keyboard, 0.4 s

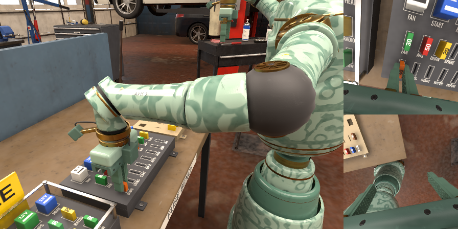R 239 127 1065, 0 100 0, 36 0 93, 110. L -121 370 403, 0 100 0, 36 0 93, 8. Base. Camera 427, 0 43 90, 100 1 0

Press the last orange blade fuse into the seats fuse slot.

L> w1 z12
